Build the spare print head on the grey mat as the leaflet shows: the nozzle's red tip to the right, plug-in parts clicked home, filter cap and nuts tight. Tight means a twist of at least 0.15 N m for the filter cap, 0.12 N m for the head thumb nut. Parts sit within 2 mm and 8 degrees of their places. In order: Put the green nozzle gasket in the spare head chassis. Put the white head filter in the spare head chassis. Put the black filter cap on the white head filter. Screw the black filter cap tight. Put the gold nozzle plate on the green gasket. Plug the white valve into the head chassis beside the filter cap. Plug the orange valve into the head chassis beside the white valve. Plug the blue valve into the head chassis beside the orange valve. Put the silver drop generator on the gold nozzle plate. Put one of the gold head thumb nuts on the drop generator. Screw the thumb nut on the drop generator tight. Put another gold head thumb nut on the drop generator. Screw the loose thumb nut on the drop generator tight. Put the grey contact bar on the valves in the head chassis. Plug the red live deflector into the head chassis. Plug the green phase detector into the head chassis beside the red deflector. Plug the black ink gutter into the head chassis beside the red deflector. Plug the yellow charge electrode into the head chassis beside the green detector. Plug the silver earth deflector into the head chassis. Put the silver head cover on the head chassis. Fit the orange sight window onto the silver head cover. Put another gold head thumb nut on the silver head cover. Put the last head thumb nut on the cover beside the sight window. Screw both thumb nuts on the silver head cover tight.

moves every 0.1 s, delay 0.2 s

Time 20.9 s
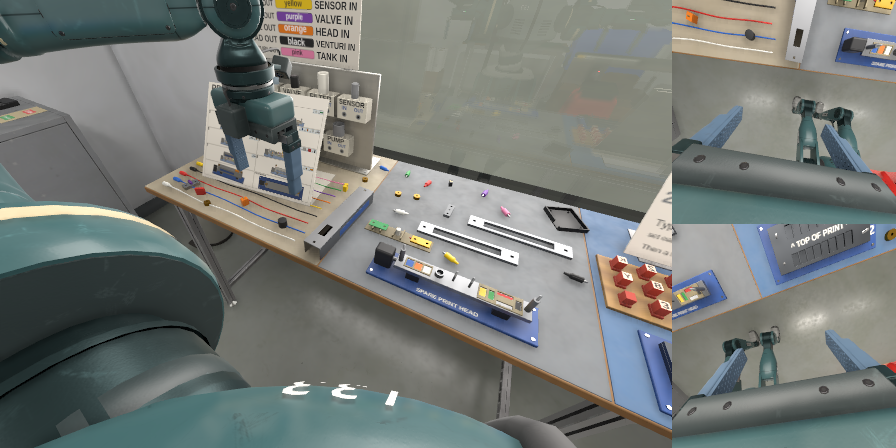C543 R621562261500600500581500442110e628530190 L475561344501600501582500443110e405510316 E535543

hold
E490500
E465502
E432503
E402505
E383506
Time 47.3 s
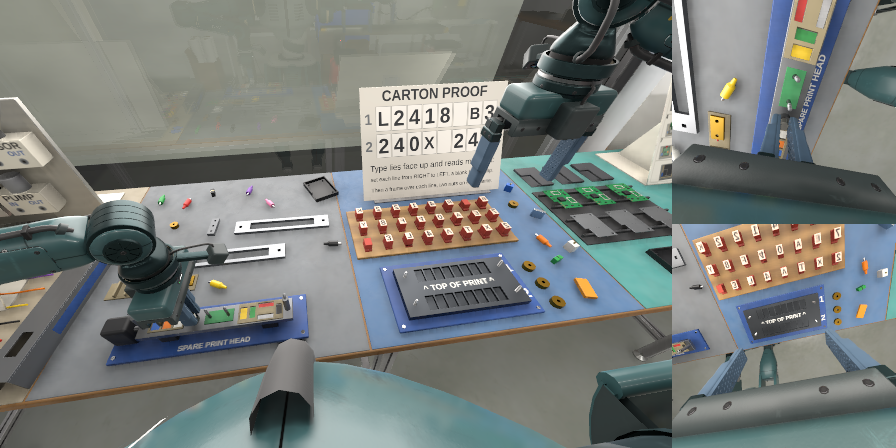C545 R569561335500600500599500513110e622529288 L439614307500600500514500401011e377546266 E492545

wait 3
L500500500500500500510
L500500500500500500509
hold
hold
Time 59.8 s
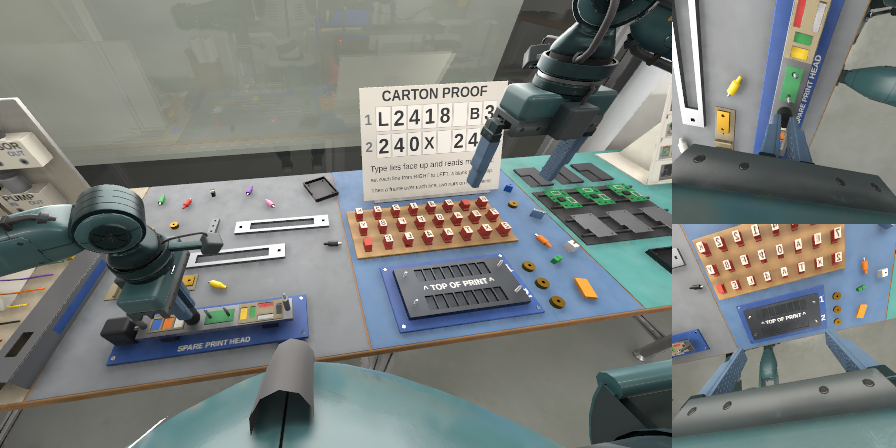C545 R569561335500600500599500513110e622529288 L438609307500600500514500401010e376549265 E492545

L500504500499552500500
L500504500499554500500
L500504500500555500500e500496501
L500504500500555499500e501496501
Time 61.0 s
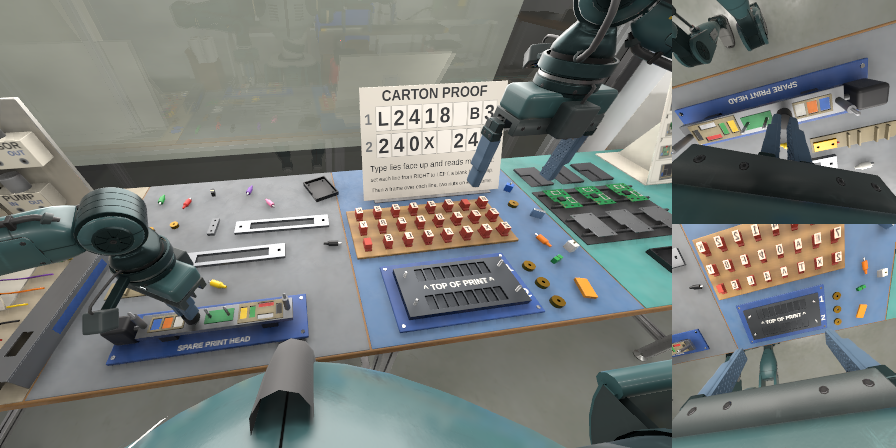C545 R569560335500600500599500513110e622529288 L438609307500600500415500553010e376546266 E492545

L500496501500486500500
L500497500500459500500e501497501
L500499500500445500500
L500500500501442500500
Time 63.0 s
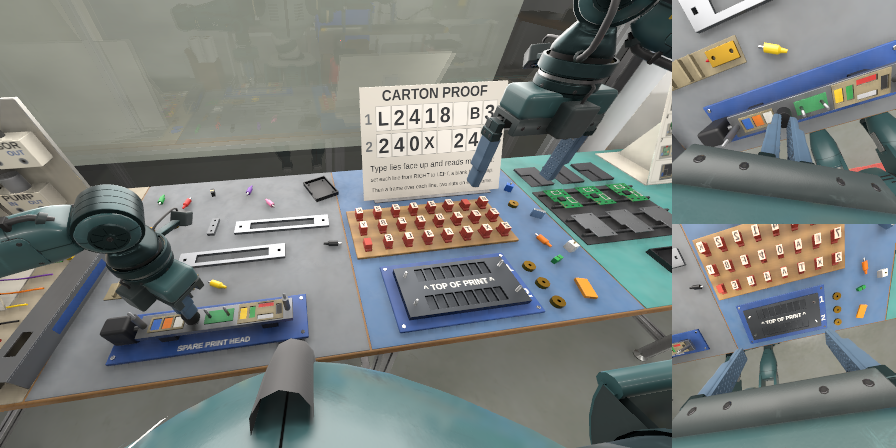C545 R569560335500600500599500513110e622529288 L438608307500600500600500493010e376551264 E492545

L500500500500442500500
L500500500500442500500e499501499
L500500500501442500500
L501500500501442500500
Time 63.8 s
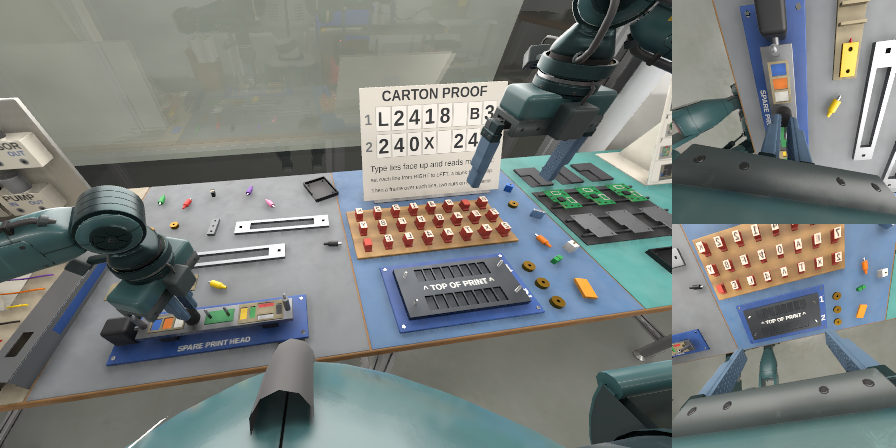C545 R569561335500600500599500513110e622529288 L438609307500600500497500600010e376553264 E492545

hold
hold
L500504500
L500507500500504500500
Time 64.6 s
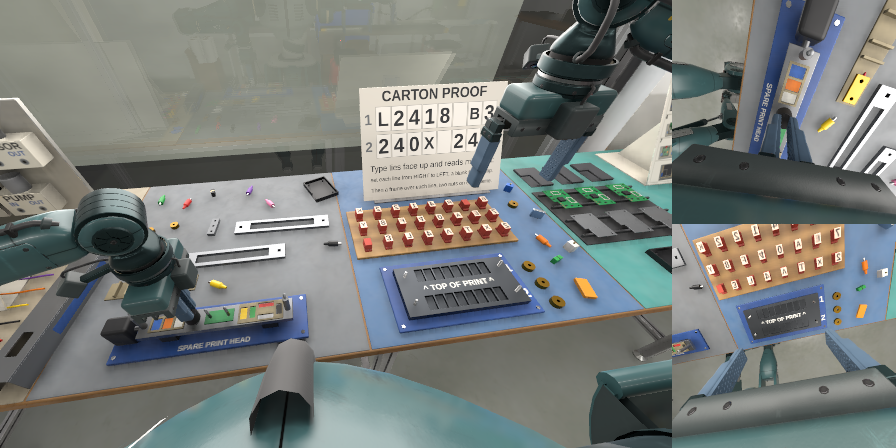C545 R569561335500600500599500513110e622529288 L438610307500600500498500600010e376553264 E492545

L500504500500558500500
L500504501500559500500
L500504501499559500500
L500504501499559500500
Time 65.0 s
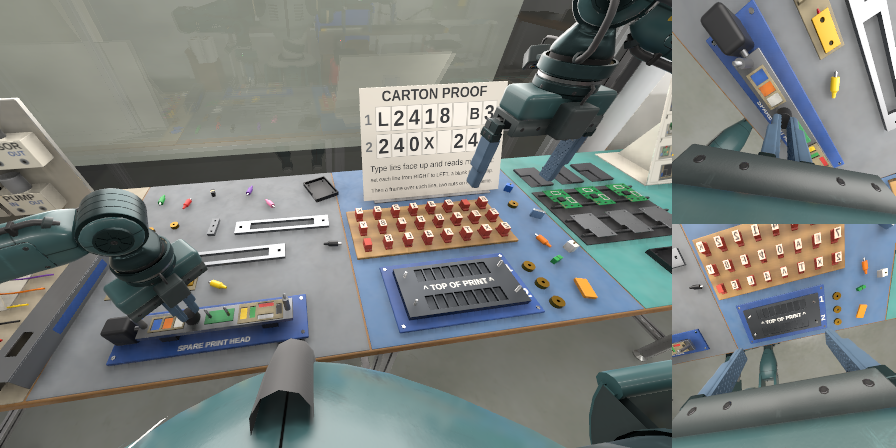C545 R569561335500600500599500513110e622529288 L438610307500600501583500556010e376551265 E492545

L500504501499558499500e500496501
L500505500499558499500
L500505500500559500500
L500504500500559500500
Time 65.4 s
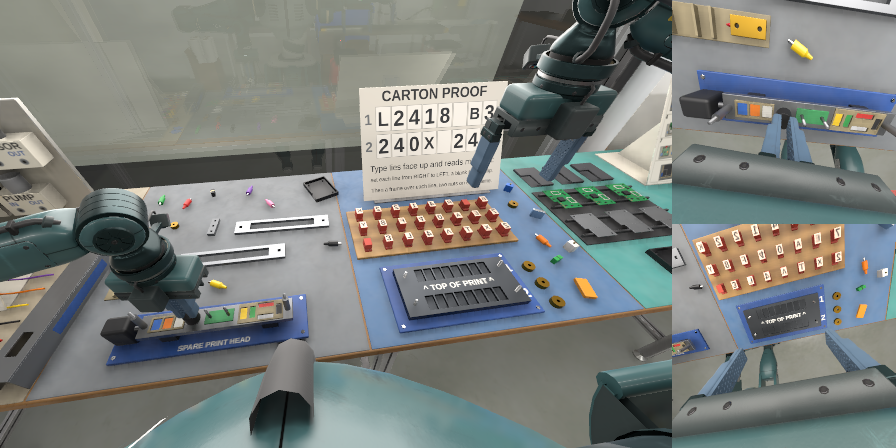C545 R569561335500600500599500513110e622529288 L438610307500600500596500471010e376550265 E492545

L500504501500558500500
L500504501500559500500e500497501
L500505501500559500500e500496501
L500505501499559500500e499496501
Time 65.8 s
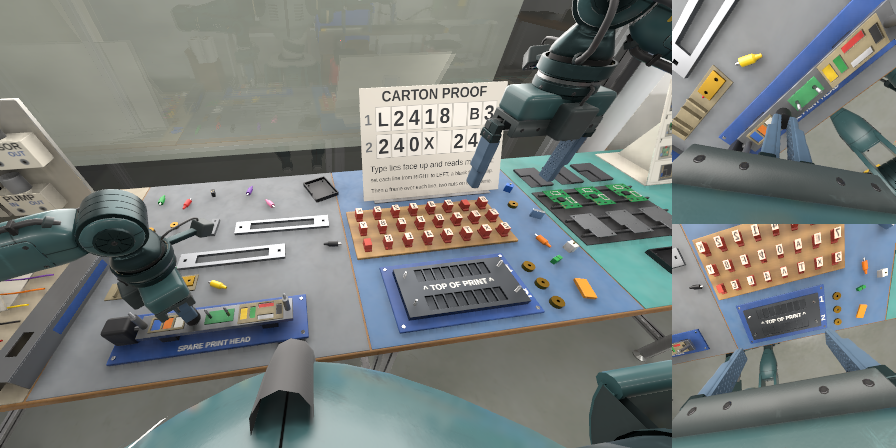C545 R569561335500600500599500513110e622529288 L438610307500600500548500412010e376549265 E492545

L500505501499559499500
L500505501500559499500
L500505501500559500500
L500505501500559500500
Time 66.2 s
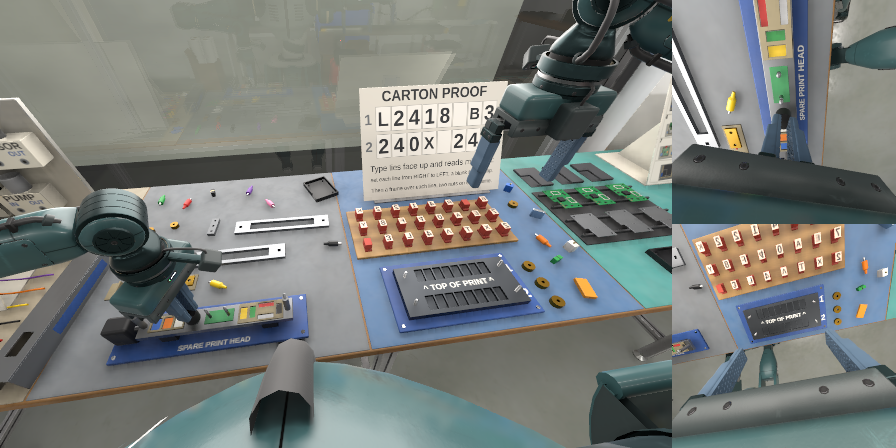C545 R569561335500600500599500513110e622529288 L438610307500600500452500412010e376548265 E492545

L500505501500559499500e500497500
L501505501500559499500
L501505501500559500500
L501505501499558500500
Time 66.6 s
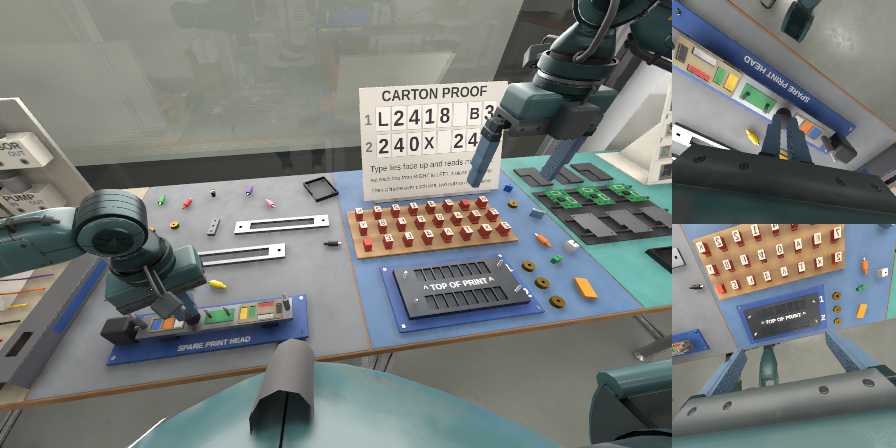C545 R569561335500600500599500513110e622529288 L438610307500600500401500483010e376547266 E492545

L501505501499558499500
L501504501500555499500e500498500
L501500501500534499500e500494501
L501496501500508500500
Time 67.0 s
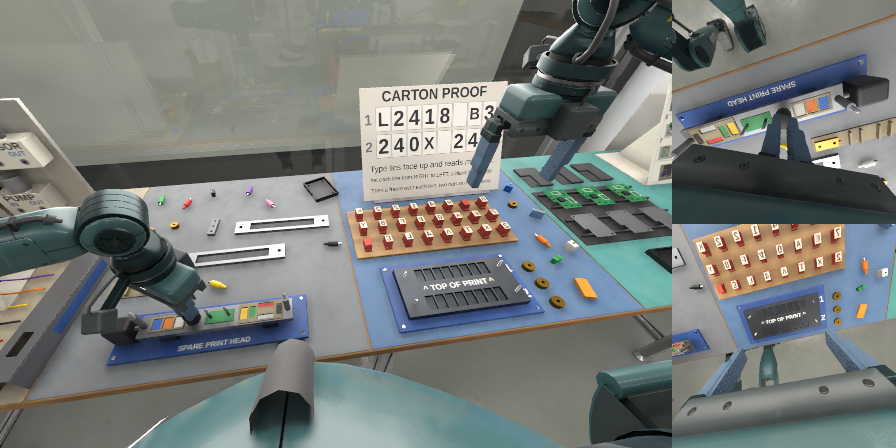C545 R569561335500600500599500513110e622529288 L438610307500600500417500556010e376546266 E492545

L501496500500478500500
L500498499500454500500
L499500500500444500500
L500500501501442500500
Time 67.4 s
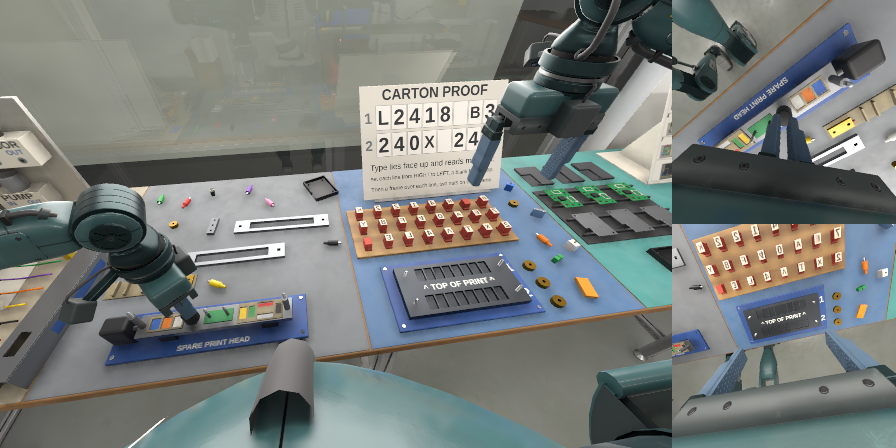C545 R569560335500600500599500513110e622529288 L439608307500600500414500551010e376545266 E492545

L500501500500442500500
L500500500500442500500e500499500
L500500500500442501500
L500500500500441501500
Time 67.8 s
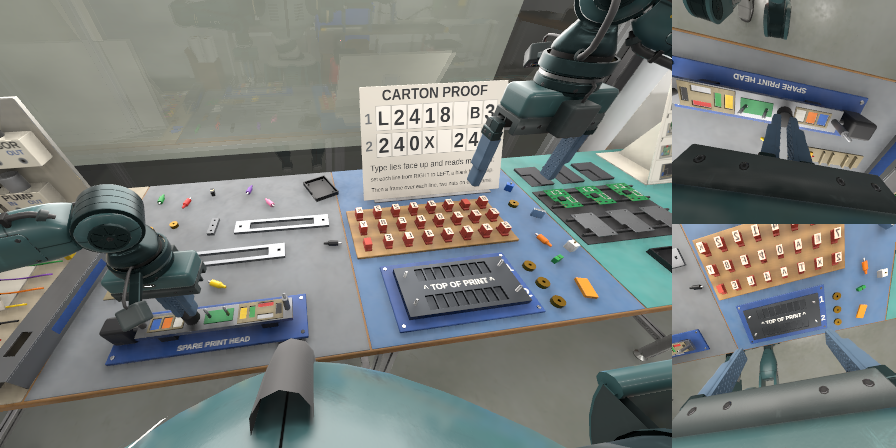C545 R569560335500600500599500513110e622529288 L438608307501600500406501466010e376546265 E492545

L500501500500442500500
L500501500501442500500
L500500500500442501500e500502500
L500500500500442501500
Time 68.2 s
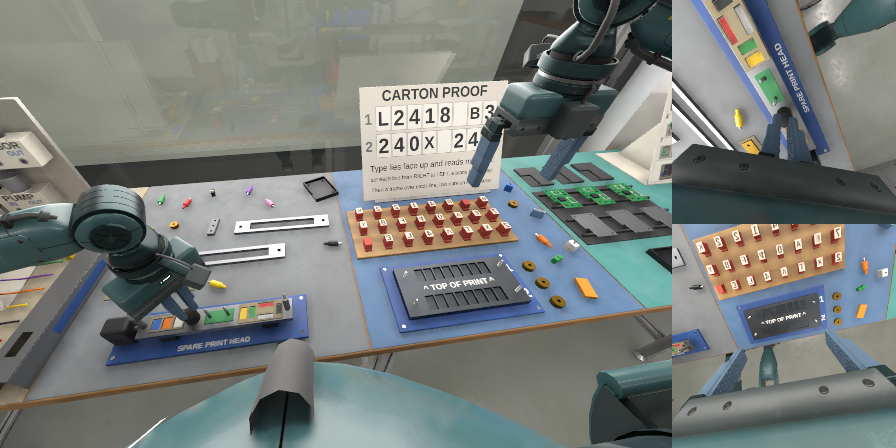C545 R569560335500600500599500513110e622529288 L438609307501600500468500405010e376548265 E492545

L500500500500442500500
L500500500500442500500e499501499
L500500500500442500500
L501500500500442500500
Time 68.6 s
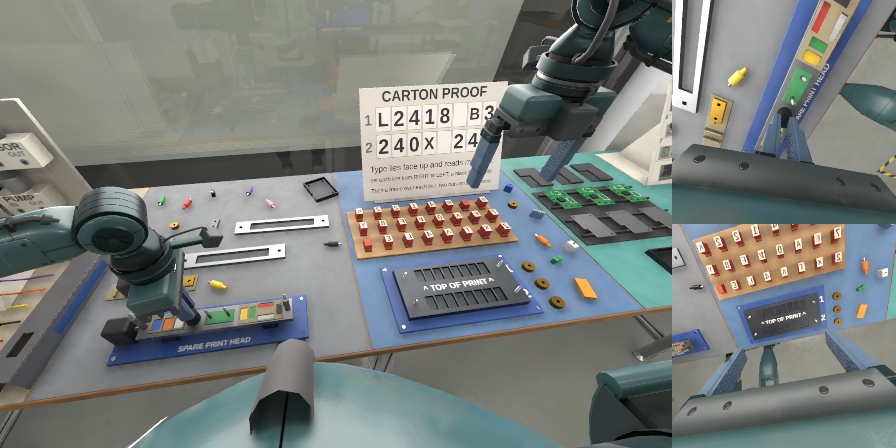C545 R569561335500600500599500513110e622529288 L438609307500600500563500422010e376549265 E492545

L500501500500442500500
L500501500500443501500e500499501
L500500500500442501500
L500500500501442500500
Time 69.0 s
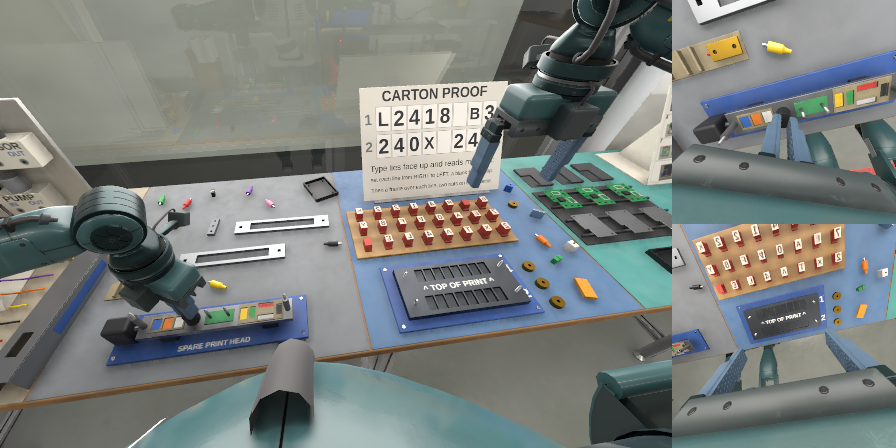C545 R569561335500600500599500513110e622529288 L438609307500600500599500489010e376549265 E492545

L500500500501442500500
L500500500500442500500
L500500500500442500500
L500500500500442500500e500499500
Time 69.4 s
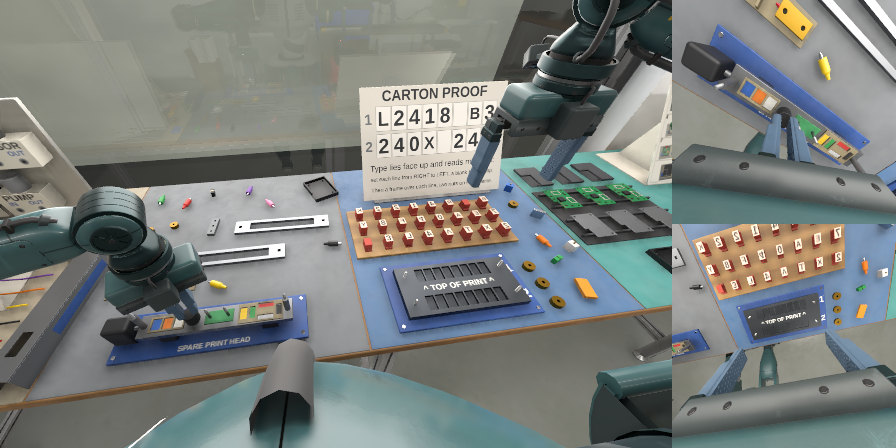C545 R569561335500600500599500513110e622529288 L438609307500600500563500578010e376551265 E492545

L500501500500442500500
L500500500500447501500
L500500500500467501500
hold
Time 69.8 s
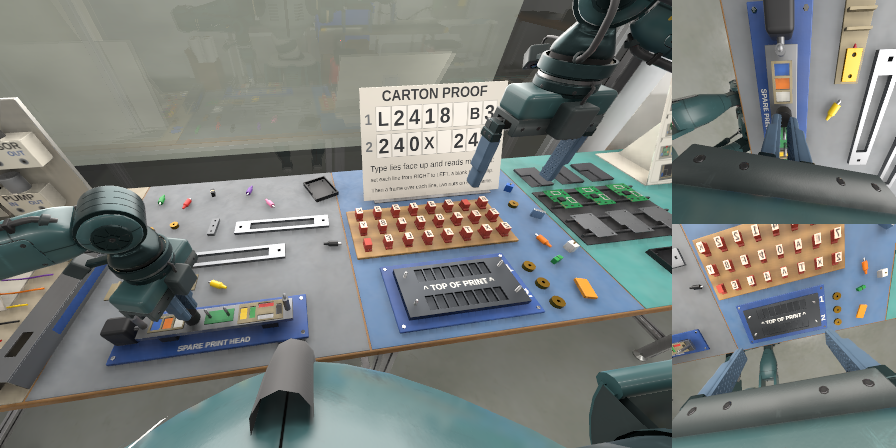C545 R569561335500600500599500513110e622529288 L438609307500600500482500598010e376552265 E492545

hold
hold
L500504500
L500507500500504500500
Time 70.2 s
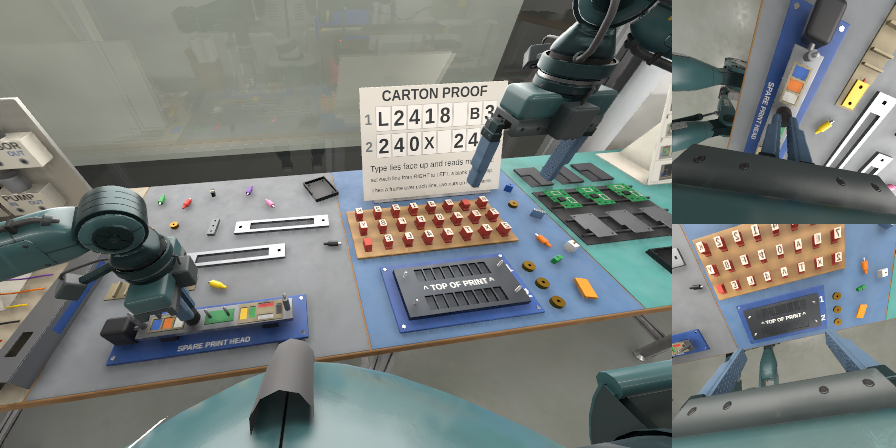C545 R569561335500600500599500513110e622529288 L438609307500600500472500596010e377552265 E492545

L500505500500524499500
L500504500500547499500
L500505500500557500500e500496501
L500504500499558500500
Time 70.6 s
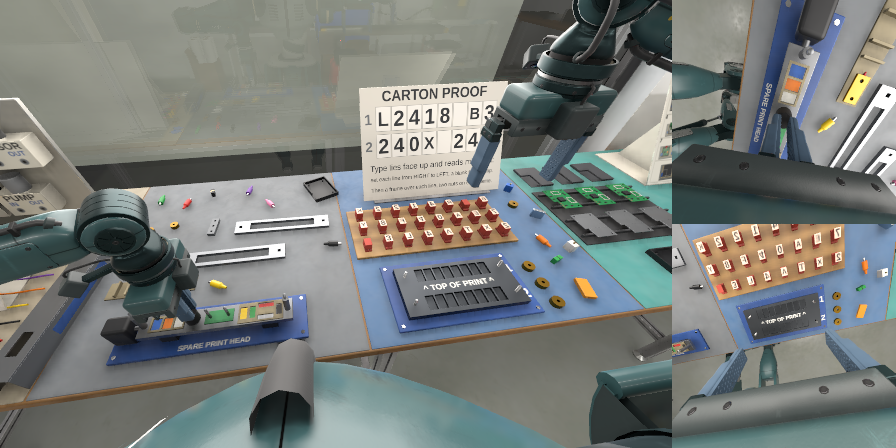C545 R569561335500600500599500513110e622529288 L438610307500600500497500600010e376552265 E492545

L499504500499558500500
L499504500500559500500
L499504501500559500500
L499505501499558500500e500498501
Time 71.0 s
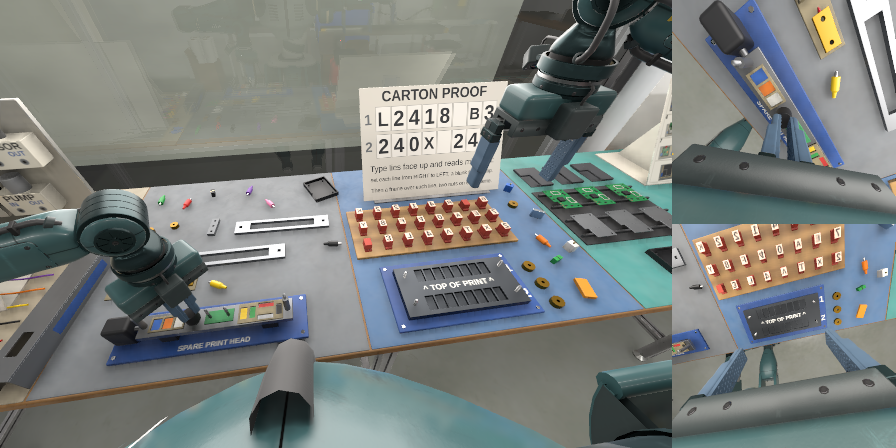C545 R569561335500600500599500513110e622529288 L438610307500600500583500556010e376551265 E492545

L500505501499558500500e500496502
L500505501500559500500e500498501
L500504502500559499500e501499501
L500504502500559499500e501499501
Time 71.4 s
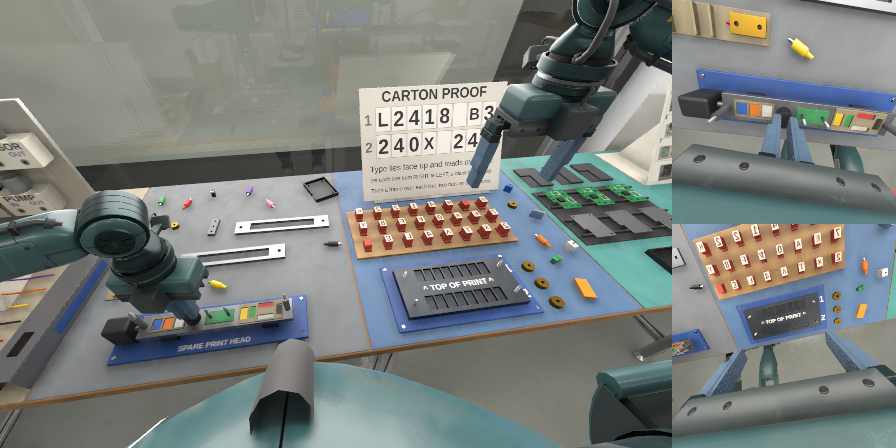C545 R569561335500600500599500513110e622529288 L438610307500600500596500472010e376549265 E492545

L500505502500559500500e500499501
L500505502500559500500e501499502
L501505502500558499500e501497502
L501505502500559499500
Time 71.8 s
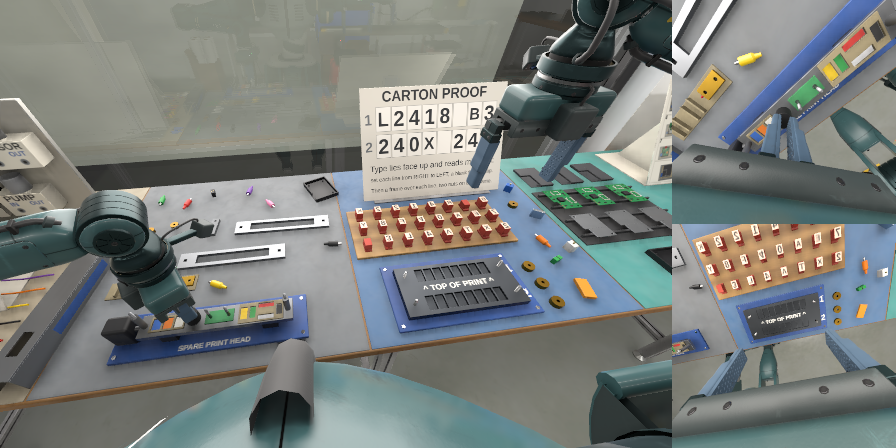C545 R569561335500600500599500513110e622529288 L438610307500600500538500407010e376548266 E492545

L501505501500559499500
L501505501500559499500
L501505501500559499500
L501505501500558500500e501498502
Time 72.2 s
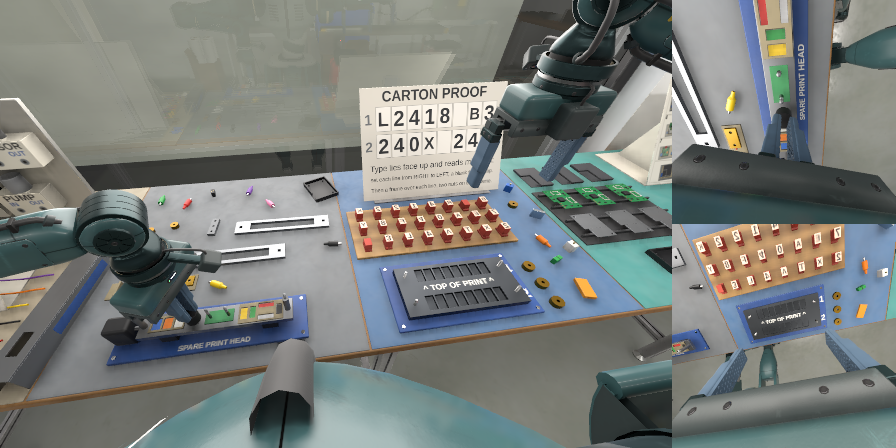C545 R569561335500600500599500513110e622529288 L438610307500600500461500408010e376547265 E492545

L501505501500559500500e500495502
L501505500500559499500
L501505500499559499500
L501505500499559499500
